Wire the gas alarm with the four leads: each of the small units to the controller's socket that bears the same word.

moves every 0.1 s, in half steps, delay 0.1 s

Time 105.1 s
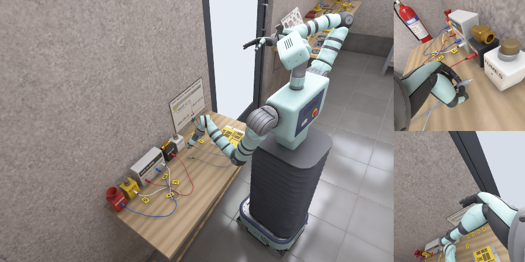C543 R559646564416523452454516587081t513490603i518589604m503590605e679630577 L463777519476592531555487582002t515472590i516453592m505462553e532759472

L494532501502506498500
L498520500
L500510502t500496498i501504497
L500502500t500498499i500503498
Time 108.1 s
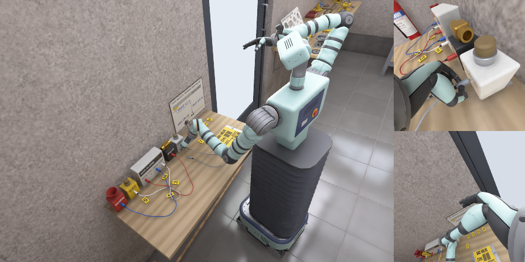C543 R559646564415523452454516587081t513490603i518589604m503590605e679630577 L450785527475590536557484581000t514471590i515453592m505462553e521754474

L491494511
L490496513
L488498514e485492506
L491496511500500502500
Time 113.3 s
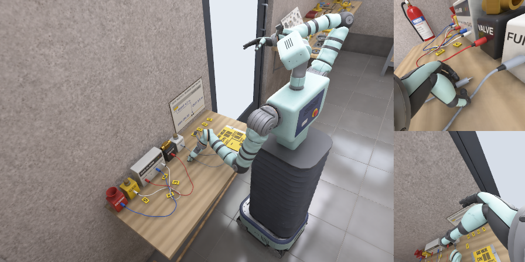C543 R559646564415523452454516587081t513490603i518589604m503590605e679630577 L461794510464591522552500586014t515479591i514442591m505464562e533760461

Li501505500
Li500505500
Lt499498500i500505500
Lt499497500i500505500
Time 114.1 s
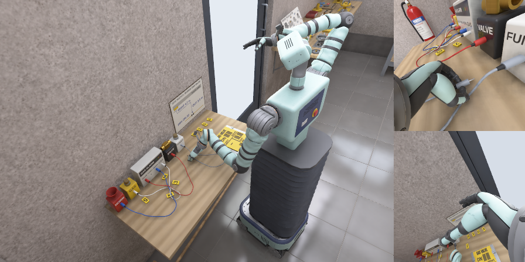C543 R559646564415523452454516587081t513490603i518589604m503590605e679630577 L461795510464591522552500586004t515474590i515452591m505464562e533760461

Lt500496498i501504498m500500499
Lt500493497i501507496m500500497
Lt500492497
L500498498i501507497m500500497
L500488498m500500497
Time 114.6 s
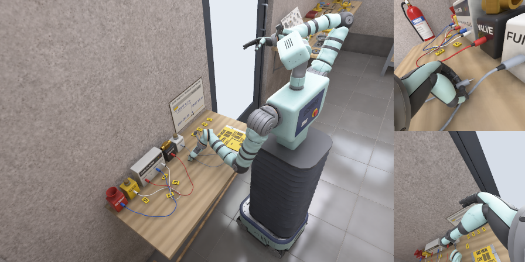C543 R559646564415523452454516587081t513490603i518589604m503590605e679630577 L461795510464591522552500586002t515473590i516453591m506464559e533760461

L499472496
L497450494502500500500t500495498i501505498m500500497
L495430491504502498500t500496499i501504499
L488414483503502496500i501504498m500500498
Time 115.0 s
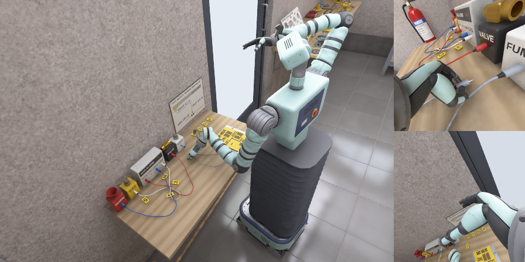C543 R559646564415523452454516587081t513490603i518589604m503590605e679630577 L460787509465591523552499586002t515473590i515453592m506463556e534760462

L479406474503502496500t500495498i501505497m500499498
L469412462505504493500t501494498i501506497e475492511
L457426449505504493500t501493497i501506497e464488499
L448448436505502495500i501507496m500499499e460486483
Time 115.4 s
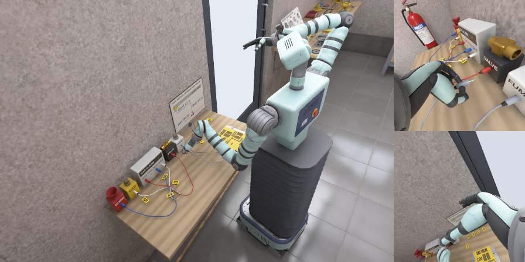C543 R559646564415523452454516587081t513490603i518589604m503590605e679630577 L456770504469591527554494584002t515473591i516453592m506463554e532759465

L438470425505502495500t501492496i501508496e457484465
L436488421505504493500t501493497i501507497e457480451
L435498419505504495500t500494497i501506497e458476443
L435502419503504496500t500493497e462474440
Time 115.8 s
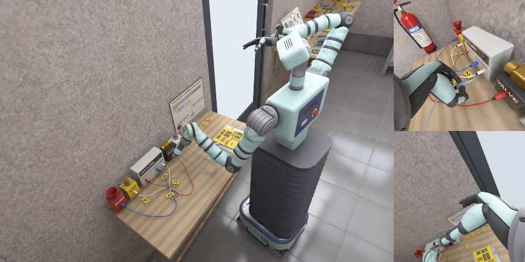C543 R559646564416523452454516587081t513490603i518589604m503590605e679630577 L441763486475591532556486582003t515473591i515454592m506462553e520754455

L436506421503504496500i501507496e463470444
L438516427505502495500t501492496e467468448
L443528435505502495500e472470453
L453542449503504496500
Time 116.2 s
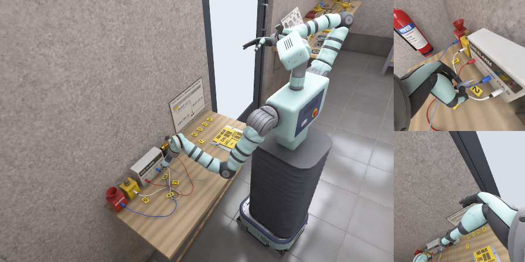C543 R559646564415523452454516587081t513490603i518589604m503590605e679630577 L428765471480591536557481580003t514473591i515454592m506462553e514749446

L465552466503502496500
L480554482504502498500
L491550495502502498500
L498542502
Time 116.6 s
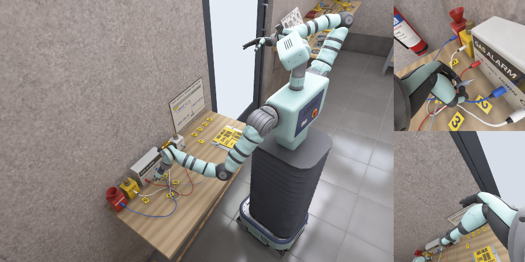C543 R559646564416523452454516587081t513490603i518589604m503590605e679630577 L420776463484591539558476578002t515473590i515454592m506462553e511745441

L501532504
L500522502500500500500t500495498i501506497
L500512502t500497499i501504498
Lm500501501
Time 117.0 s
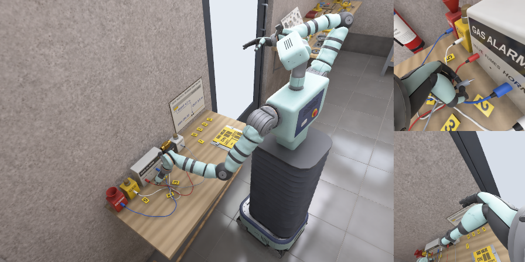C543 R559646564415523452454516587081t513490603i518589604m503590605e679630577 L419784463485591540558476578003t515473590i515454592m506462553e511745442

hold
hold
hold
hold
hold
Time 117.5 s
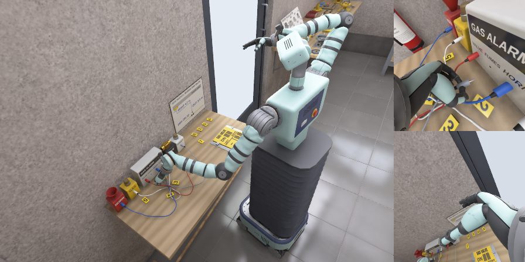C543 R559646564416523452454516587081t513490603i518589604m503590605e679630577 L419785464485591540558476578003t515474591i516454592m506463554e511745442

L493496505502496502500
L483496512502492504500
L480496517503490506500
L476494519503490506500
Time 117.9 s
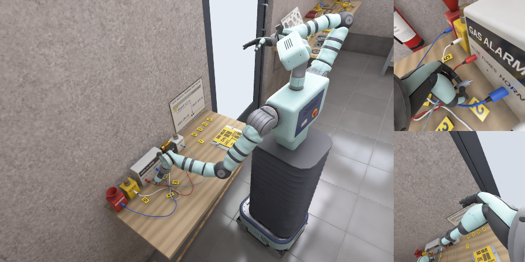C543 R559646564415523452454516587081t513490603i518589604m503590605e679630577 L415785466481590540555476580003t515474591i516454592m506463554e508745445

L478494517502492504500
L482496514502494502500
L485496512
L489496509
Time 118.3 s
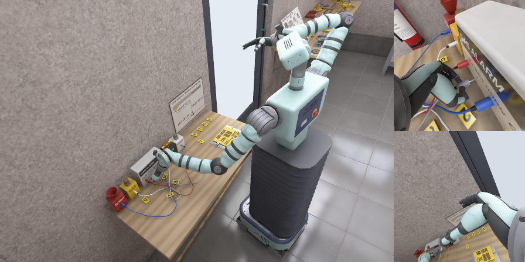C543 R559646564415523452454516587081t513490603i518589604m503590605e679630577 L410785469478589541551475582003t515474591i516454592m506463554e504743449

L495496507t500495498m500500501
L497494504
Li501505498
Lt501494498i501505497
